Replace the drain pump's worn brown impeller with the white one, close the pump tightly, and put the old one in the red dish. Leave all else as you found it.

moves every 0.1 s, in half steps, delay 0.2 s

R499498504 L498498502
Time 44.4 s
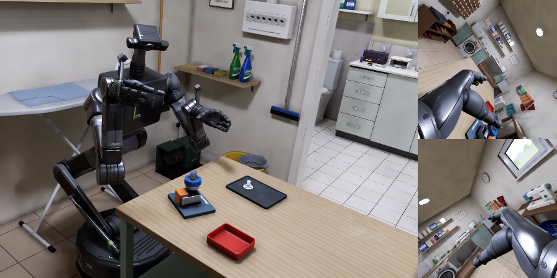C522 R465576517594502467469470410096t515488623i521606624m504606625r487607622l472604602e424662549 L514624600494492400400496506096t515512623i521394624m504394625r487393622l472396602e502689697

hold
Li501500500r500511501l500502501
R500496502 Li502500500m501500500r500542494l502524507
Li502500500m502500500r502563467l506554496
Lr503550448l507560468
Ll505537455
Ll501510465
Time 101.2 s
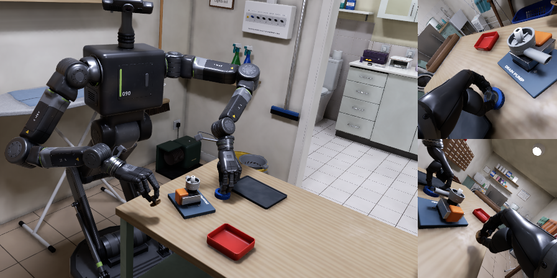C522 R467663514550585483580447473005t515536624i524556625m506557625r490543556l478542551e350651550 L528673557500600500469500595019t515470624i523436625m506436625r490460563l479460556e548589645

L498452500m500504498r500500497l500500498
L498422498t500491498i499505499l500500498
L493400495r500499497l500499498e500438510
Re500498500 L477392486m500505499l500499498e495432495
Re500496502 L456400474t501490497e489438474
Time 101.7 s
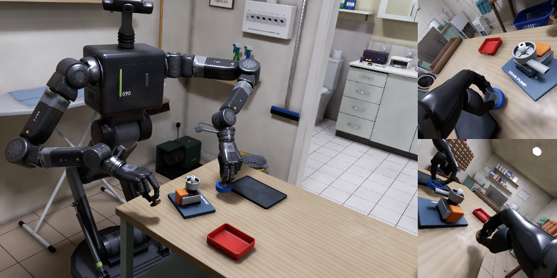C522 R467663514550585483580447473005t515536624i524556625m506557625r490543556l478542551e350651550 L527659556500600499469501595019t515470624i524436625m506436625r491460558l479460553e548581647

L436410458500504500500t501489497i499505498m500505498r499499499l500499499e483444455
L423432450502510500500
L415452444500522500500i499506498r499499499
L415472442500532500500r500498499
L425492450500534500500e475494438
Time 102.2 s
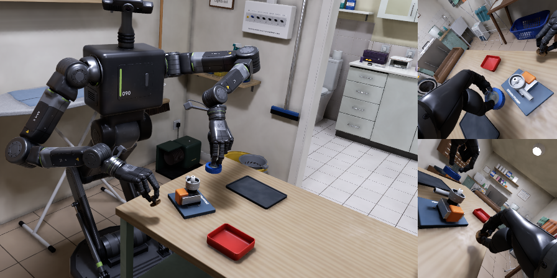C522 R467663514550585483580447473005t515536624i524556625m506557625r490543556l478542551e350651550 L512639546500600500475500597018t515470624i524436625m506436625r490459556l478458551e544568636

L439504461500530500500e480500451
L465516477498518500500e487508468
L486524491
L498516500
hold
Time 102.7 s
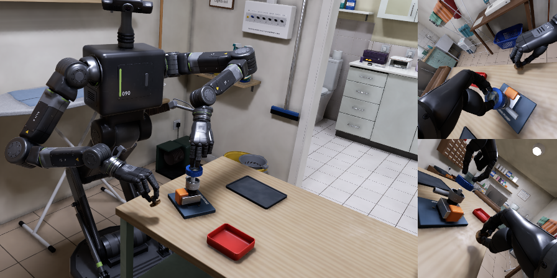C522 R467663513550585483580447473005t515536624i524556625m506557625r490543556l478542551e350651550 L499641537500600500495500600018t515470624i524436625m506436625r490457556l478458551e539569625

hold
hold
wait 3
L501500504
hold
hold
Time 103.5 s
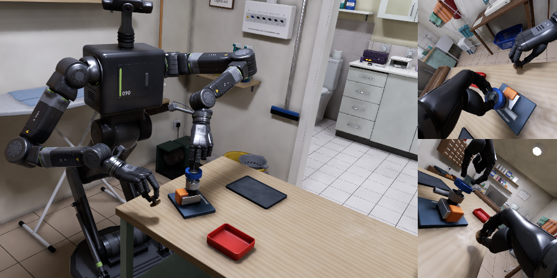C522 R467663514550585483580447473005t515536624i524556625m506557625r490543556l478542551e350651550 L499642537500600500495500600018t515470624i524436625m506436625r490457556l478458551e540570625

hold
L500500502
L498506502
L499512504
L498516502
L500516502
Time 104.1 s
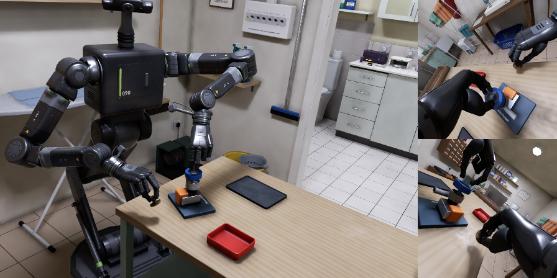C522 R467663514550585483580447473005t515536624i524556625m506557625r490543556l478542551e350651550 L499644537500600500495500600018t515470624i524436625m506436625r490457556l478458551e540571625

L500516502
L500514502
L500514502
L500512502t502489497m500506498
L500510502
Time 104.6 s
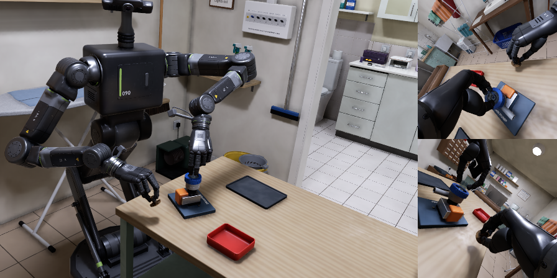C522 R467663514550585483580447473005t515536624i524556625m506557625r490543556l478542551e350651550 L499648538500600500495500600018t515470624i524436625m506436625r490457556l478458551e540574624

hold
Rt502509497i498493497
L500498502
hold
Rt502508498i498494498m501497500
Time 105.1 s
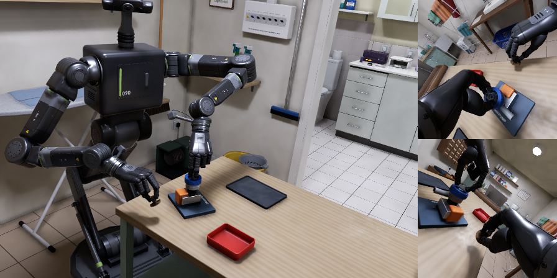C522 R467663514550585483580447473005t515536624i524555625m506557625r490543556l478542551e350651550 L499650538500600500495500600018t515470624i524436625m507436625r490457556l478458551e540575624

Rt501506499i499495499m501498500 L500498502500492500500t501494498i499503499m500503499
L503498504500474500500t501500500i500501500m500501500
Rt501507498 L501498504500458500500t500501500i500499500m500499500e490506480
L501498504500444500500t500501500i500498500m500498500
L500498502500436500500t500502500i500497500m500497500
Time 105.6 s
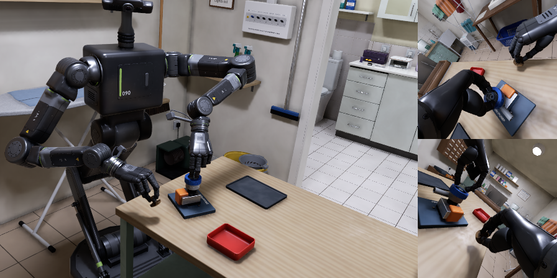C522 R467663514550585483580447473006t515535624i524555626m507557626r490543556l478542551e350651550 L499650538500600500480500598021t516471624i524436625m507435625r490457556l478458551e539576622

L500496502500430500500t500503500i500497500m500497500e472500455
L500498502500424500500t500508500i500492500m500492500r500502504l500501503
L500498502500418500500t500513500i500487500m500488500r500501504
L498500502500416500500t500517500i500483500m500484500r500502507l501502506e453512438
L500496500500416500500t500514500i500487500m500486500
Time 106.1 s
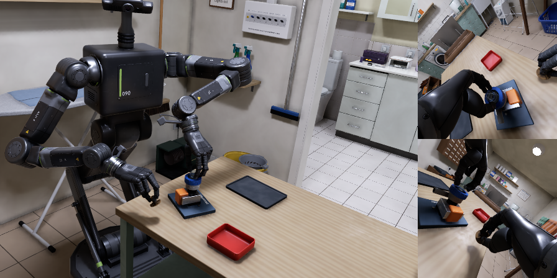C522 R467663514550585483580447473006t515535624i524555626m507557626r490543556l478542551e350651550 L499650538500600500427500568038t515480624i524426625m507426625r490458559l478459553e532578611

L500496502500414500500r500500503l500500503
L500498502500414500500i500497500r500500502l500500502
L500498502500416500500r500500502e454522456
L500498502502422500500
L500502502500426500500r500500501l500500501
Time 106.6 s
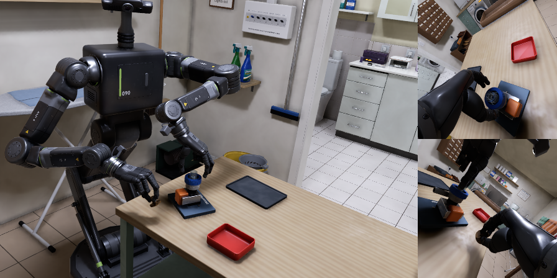C522 R467663514550585483580447473006t515535624i524555626m507557626r490543556l478542551e350651550 L499649538500600499400500502066t515493624i524413625m507412625r490459565l478460558e521583599

L500510502500432500500e464548473
L501520504500440500500e469552480
L501526504500446500500e470542482
L500522502500462500500t500495500i500505500m499505500e477522488
L500512502500482500500
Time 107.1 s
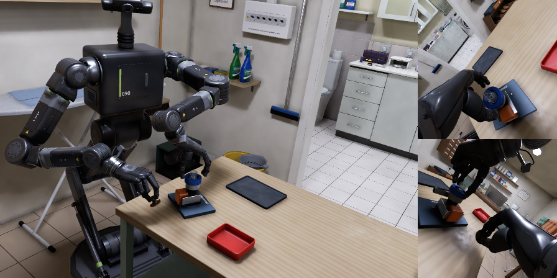C522 R467663513550585483580447473006t515535624i524555626m507557626r490543556l478542551e350651550 L499653538500600500415500447066t515494624i524413625m507412625r490459566l478460559e513592592

L500506502500496500500t500495500i500505500m500505500
Lt500496500i500505500m500505500
Lt500501500i500505500m500505500
Lt500488499i499505500m500505499l501500499
Lt502468493i498514498m500513496r500500497l501500498
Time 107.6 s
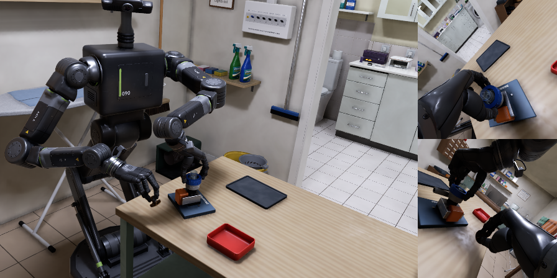C522 R467663514550585483580447473006t515535624i524555626m507557626r490543556l478542551e350651550 L499655538500600500420500440054t515490624i524420625m506420625r490459566l478460559e511594592

L500498502500506500500t504450483i498523495m499521493l501500497
L501498504500540500500r500500497
L503496504498578500500t504456486i498524495m500522494r500500497l500500498
L503496504498606500500t502464490i498520496m501518495r500500497l500500498e554462536
L503498504500616500500t501472494i498515498m501513497r500500497l500500498
L501498504500620500500t501480497i499510499m500509498r500500497l500499498e564458556
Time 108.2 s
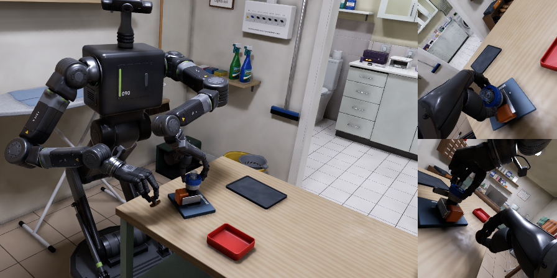C522 R467663513550585483580447473006t515535624i524555626m507557626r490543556l478542551e350651550 L499655537500600500404500471049t516486624i524421625m505422625r490459561l479460556e518590596

L500498502500622500500t500485498i499508499m500506499l500499498
L500498502500622500500t499489499i499506499m500505499r500499497l500499498e566468574
L501498504500622500500t499491499i499505499m500504499l500499498
L499498504498620500500i499506499r499499499e555478581
L499498504498618500500t499486498i499509499m500507499r499499500
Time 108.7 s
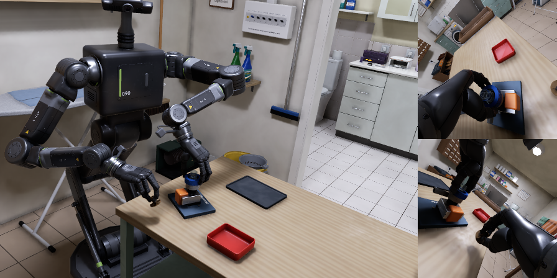C522 R467663514550585483580447473006t515535624i524555626m507557626r490543556l478542551e350651550 L499655537500600500426500568051t516487624i524420625m506421625r490459557l478459552e533582612

L499498504498604500500t500479497i499514499m500512498e530474555
L499498504500584502500t500471494i498518497m500516496r500499500e512460530
L499498504500572502500t501473494
L499498504500566502500t501475495r500499499
L501498504500560502500t501477496i499516498m501515497
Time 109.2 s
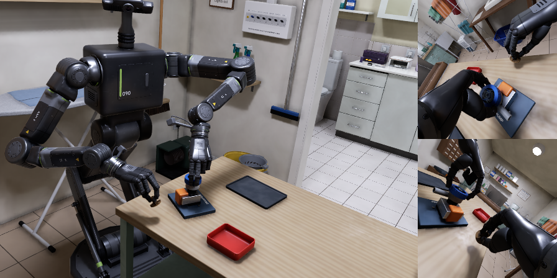C522 R467663513550585483580447473006t515535624i524555626m507557626r490543556l478542551e350651550 L499655538501600500505500600050t515484624i524419625m505420625r490458557l478459551e539574623

L500498502500554500500t502480496i499514498m501512497e507528507
L501498504500554500500t502482497i499512499m501511498e515568513
L501498504500556502500t502485498i498510499m500509498e513592512
L501498504500568502500t502487498e502606502
L499498504500580502500e487608484
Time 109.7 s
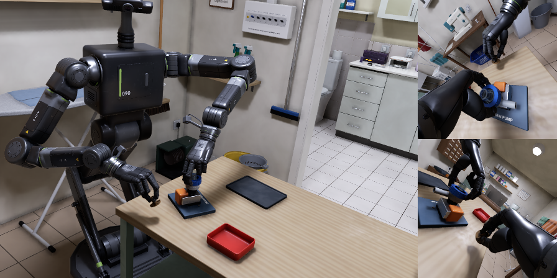C522 R467663514550585483580447473006t515535624i524555626m507557626r490543556l478542551e350651550 L499655537501600500553500585050t514485624i524420626m506420626r490457556l478459551e541583625

L501498504502592502500t501485498i499512499m501511498
L501498504502604502500t501481497i499513498m501512497
L501498504502616500500t502478496i499515498m501513497
L499498506502622500500t502479496m500513497
L499498506502620500500t501487498i499508499m500508498
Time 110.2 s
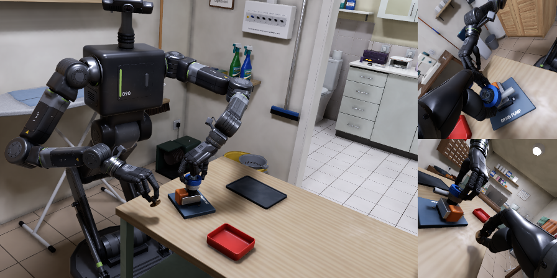C522 R467663513550585483580447473006t515535624i524555626m507557626r490543556l478542551e350651550 L499655537501600499597500525050t515485624i524420625m506420625r490457556l478459551e533600613

L501498506500614500500t501498500i500501500m500501500e407482405
Ri499496498m499497498r500500501 L501496506500594500500t501500500i500498500m500499500
L501496506502554500500t501501500i500497500m500498500
Lt501501500i500497500m500498500
Lt500501500i500497500m500497500
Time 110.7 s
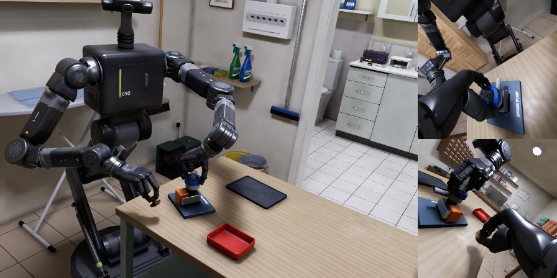C522 R467663513550585483580447473006t516535624i524556625m506557625r490543556l478542551e350651550 L499655538500600499579500439054t514488624i524419626m506419625r490457556l478459551e514597594

L500498502498484498500t500505500i500495500m500495500r500501502l500501502
L498498500498448498500i500497500r500503504l501503503
L500498502500412500500t501503500m501498500r500502506l501502505e575514566
L501498504500390502500r500501503
Rt501507498i498495498r500500499 L501498504498380502500r500500502e592506602
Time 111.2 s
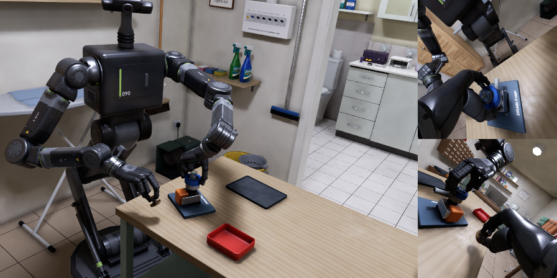C522 R467663513550585483580447473006t516536624i524556625m506557625r490543557l478542551e350651550 L499655538501600500589499454064t514493624i524414626m506414625r490459559l478461554e521599600

L499496504498378502500r500500502l500500502
Rt501508498 L498496502498382502500
L498496502498394502500r500500502l500500502e548472574
L498496502498404500500r500500502
L498496502498414500500r500500502l501500502
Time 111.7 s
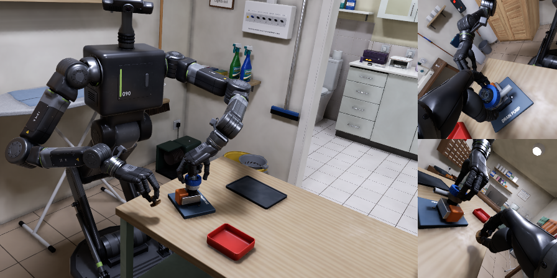C522 R467663514550585483580447473006t516536624i523556625m506557625r490543556l478542551e350651550 L499656538501600501587499549065t515493624i524414626m507414625r490460563l478461558e539597623

L498498502498422500500r500500502e515450522
L498498502498428502500e506474509
L498498502500428502500
L498498502500424502500e497512496
L500498500500420500500
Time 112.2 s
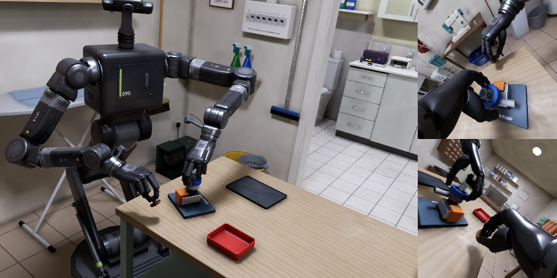C522 R467663514550585483580447473006t516536624i523556625m506557625r490543556l478542551e350651550 L499655538500600500536500593065t515493624i524414626m507414625r490460566l479461560e543589628

L500498500498414500500
L500496498498400500500
L500496500500388500500e462520434
L500498500500380500500
L502498500502378498500e437522413
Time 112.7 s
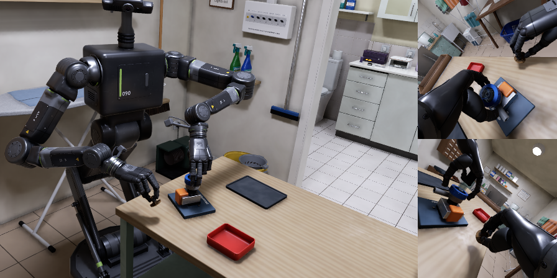C522 R467663514550585483580447473006t516536624i523556625m506557625r490543556l478542551e350651550 L499655538499600500462500593065t515493624i524414626m507414625r490460566l479461560e538595620

Rt500508497 L500500500502378498500
L500498502502378500500e426510417
L499500504502378502500e427476421
L501498504502378500500t500496500i499503500m500503500e426456425
L500496502502384500500t500494500i499505500m500505500e431480443
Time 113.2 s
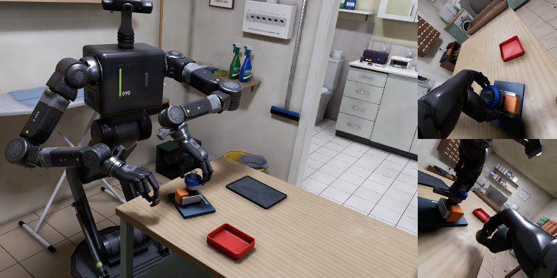C522 R467663513550585483580447473006t515536624i523556625m506557625r490543556l478542551e350651550 L499655538499600499401499515065t515493624i524414626m507414625r490460566l479461560e522597601

Ri499494498 L500496502502398500500i500505500m500505500e443498459
L501498504500438500500t500495500i500505500m500505500
Lt500499500i501500500m500501500
Rt500509497 Lt501483498i499507499m500507498r500500498l500500498
L500498502500500500500t503462491i498517497m499517495r500500497l500500497
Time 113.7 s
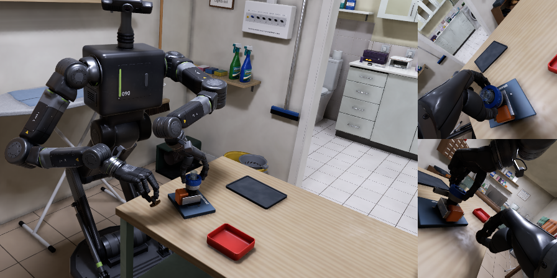C522 R467663513550585483580447473006t515536624i524556625m506557625r490543556l478542551e350651550 L499655538500600500420500441054t515489624i524419626m507420625r490460566l479461560e511595592

Lt506447480i498526494m499524492r500500497
Rm501496499 Lt505452483i498523495m499521493r500500497l501500497
Lt505457486m500520494r500500497
L503498504500526500500t504465491i498518497m500517496r500500497l501499498
L503498504500564500500t503473494i498514498m500513497r500500497l500499498e530476518
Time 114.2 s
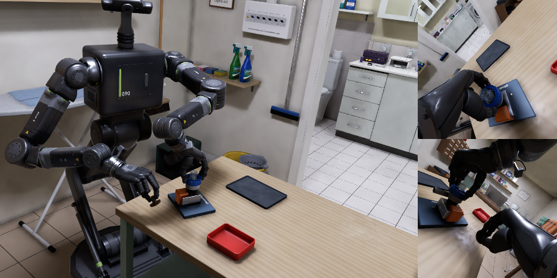C522 R467663513550585483580447473006t515536624i524556625m506557625r490543556l478542551e350651550 L499655537500600500420500440049t514485624i524421625m506422625r490460562l479461556e511595592

L503498504500598500500t502482497i499510499m500508499l500500498
L503498504500614500500t501487498i499507499m500506499r500499497l500500498
L502498502500620500500t500490499i500505500m500504500l500499498e564458552
L500498502500620500500t499492500i500504500m500503500
L500498502500622500500t499490499i499505499m500504499r499498499e568464572
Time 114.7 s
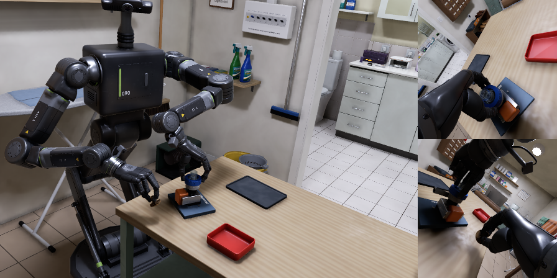C522 R467663514550585483580447473006t515536624i524556625m507557626r490543556l478542551e350651550 L499655538500600500400500503051t516487624i524420625m506422625r490459558l479460553e523587600

L498500502500624500500t500483498i499508499m500507498l500499500
L498500502500622500500t500476496i499513499m500511498e562476583
L499498504498624502500t501472494i499515498m500513497
Rt502509498m499495498 L499498504498610502500l500500499e535476562
L499500504498594502500t500475495r500499499e518464539
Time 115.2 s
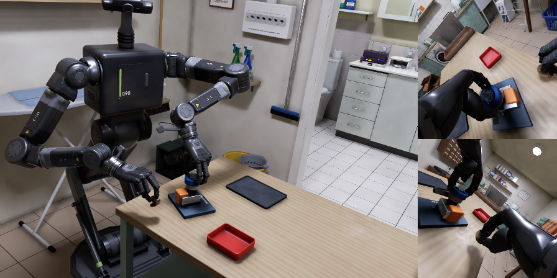C522 R467663514550585483580447473006t515536624i524556625m507557626r490543556l478542551e350651550 L499655537501600501452500588050t515486624i524420626m506421625r490457557l478459552e537581618

L497500505500580500500t500478496i498513498m500512497
L497500505500570502500t500482497i498511499m500510498
L499498504500562502500t501485498i499510499m501509498
L501498504500556502500t502486498i499511499
L499498504500554500500m501510498e513552514
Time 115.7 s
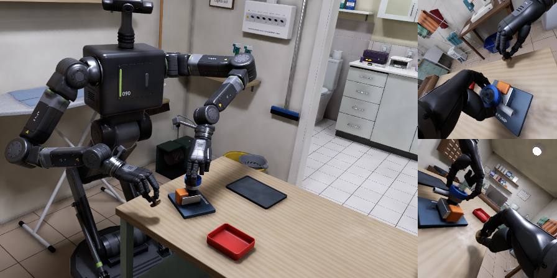C522 R467663513550585483580447473005t516536624i524556625m506556625r490543556l478542551e350651550 L499656537500600500524500597050t513485624i524419625m506420625r490457556l478459551e539573623

L499498504500554500500t502485498e516586517
L499498504500564502500t502483498i499512499m500511498e505604505
Rt500510497 L499498504502578502500t502482497e490608490
L499498504502590502500e473596467
L499500506502604502500
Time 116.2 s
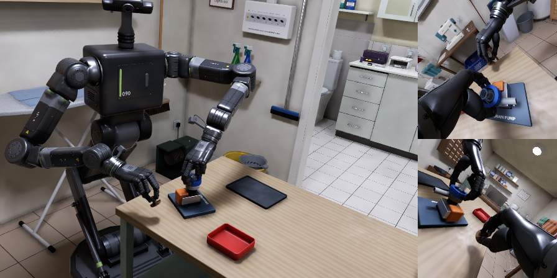C522 R467663513550585483580447473005t516536624i524556625m506556625r490543556l478542551e350651550 L499655537501600499568500574051t514485624i524419626m506420625r490457556l478459551e541592624

L499500506502616502500
L499500506500622500500e428500398
L499500506500620500500t502487498i499509499m500509498
L501498506502616500500t501495500i500503500m500503500
L501498506502604500500t501500500i500499500m500499500
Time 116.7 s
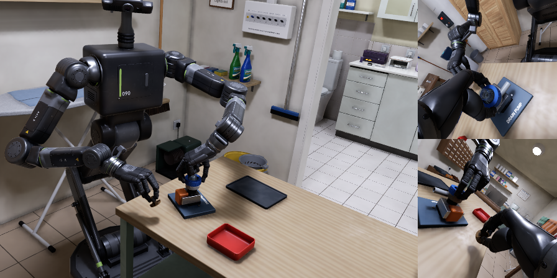C522 R467663513550585483580447473005t515536624i524556625m506556625r490543556l478542551e350651550 L499656537500600499599500490050t513486624i524420626m506420625r490457556l478459551e526599605

L501498506502566500500t501500500i500498500m500498500
Lt501501500i500497500m500497500
Lt500501500i500496500m500498500
L498498502500494498500t500505500i500494500m500495500r500501501l500501501
L498498500500460498500t501506500i500497500r500500503l501502503e532502526
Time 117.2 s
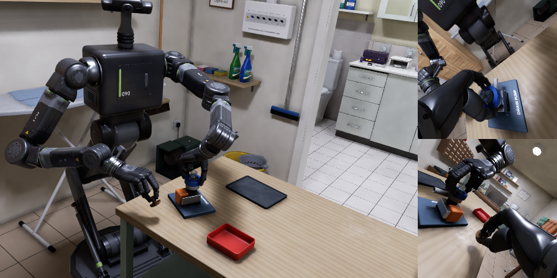C522 R467663514550585483580447473005t515536624i524556625m506556625r490543556l478542551e350651550 L499656538499600500577500436056t513489624i524417626m506418626r490457556l478459551e514598594

L498498500500422500500t501504500r500501504l501502505
L503498504498394500500t501501500m501499500r500503505l501501503e593508585
L501498504498382500500r500502505l500500502
L501496504498376502500r500501504l500500502
L498496502498378502500r500499503e569498600
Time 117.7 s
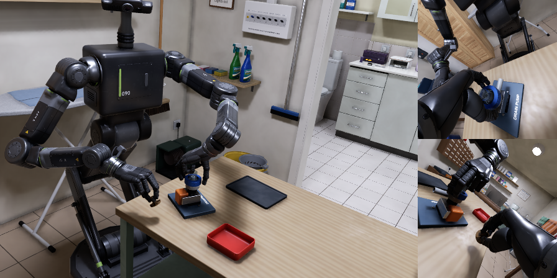C522 R467663513550585483580447473005t515536624i524556625m506556625r490543556l478542551e350651550 L499656537501600500599499484065t514494624i524413626m506413626r490459561l478461555e529599608

L498496502498388502500r500500502l501500502e556476583
L496496503498402502500r500500502l501500502e541452561
L498496502498414500500
L498494502498424500500l500500502
L498496502498430500500l500500501
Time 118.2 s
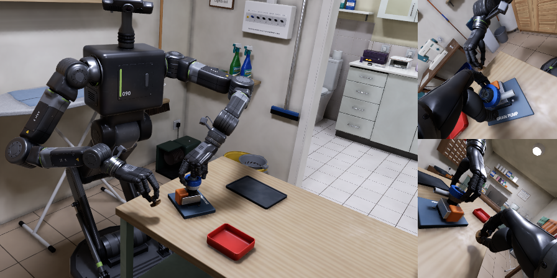C522 R467663514550585483580447473005t515536624i524556625m506556625r490543556l478542551e350651550 L499656538501600501571499571065t514493624i524413626m507413626r490459566l479461558e541592626

L498498502498434502500e500456498
L498498502500432502500
L498498500500426502500
L500500500500422500500
L500498500498414500500
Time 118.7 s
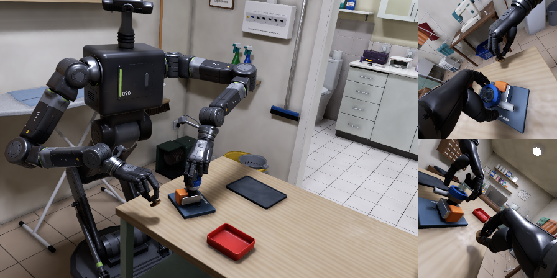C522 R467663514550585483580447473005t515536624i524556625m506556625r490543556l478542551e350651550 L499656538500600501519499598065t514493624i524413626m507413626r490459566l479461560e542585626

L500496500498398500500e474524452
L500498500500384500500
L500498500500378498500e444522415
L500498500500376498500
L500498500500378500500e430528418
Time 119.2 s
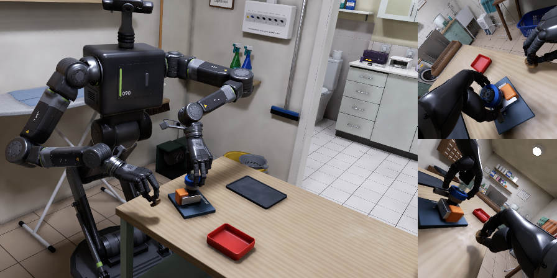C522 R467663514550585483580447473005t515536624i524556625m506556625r490543556l478542551e350651550 L499656538499600500439500579065t514493624i524413626m507413626r490459566l479461560e535591614

L500500502502378502500e428524425
L499500504502378502500e424496426
L499498504502380500500t501495500i499504500m500505500e425480434
L500496502502386500500
L500498502502410500500t500495500i500504500m500505500
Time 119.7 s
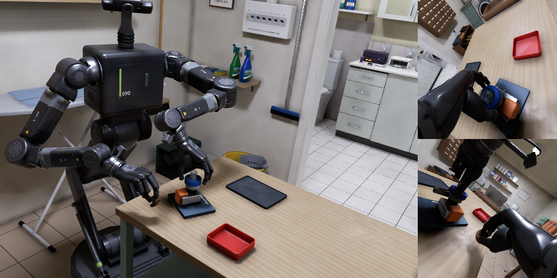C522 R467663513550585483580447473005t515536624i524556625m506556625r490543556l478542551e350651550 L499656538499600499401499487065t514493624i524414626m507413626r490459566l479461560e517593596

L501498504500452500500t500495500i500504500m500505500
L501498504500484500500i500504500
Lt501494500m500503499
Lt503472495i499512498m499512496r500500498l500500498
L500498502500504500500t505454485i498521495m499521493r500500497l501500497
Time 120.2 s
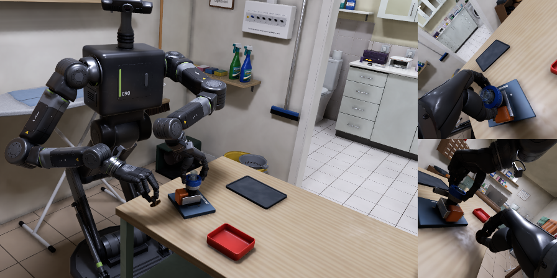C522 R467663513550585483580447473005t515536624i524556625m506556625r490543556l478542551e350651550 L499656538500600500420500440053t514489624i524420626m507421626r490459566l479461560e511596592

L500498502500532500500t506447480i498525494m499524492r500500497e514484507
L503498504498566500500t506448479i498527493m499526491r500500497l501499497
L503498504498596500500t505453482i498526494m500524492r500500497
L503498504500612500500t504458487i498521496m500521494r500500497l500500498e557460541
L502498502500618498500t502466491i498517497m500517496r500500497l500500498
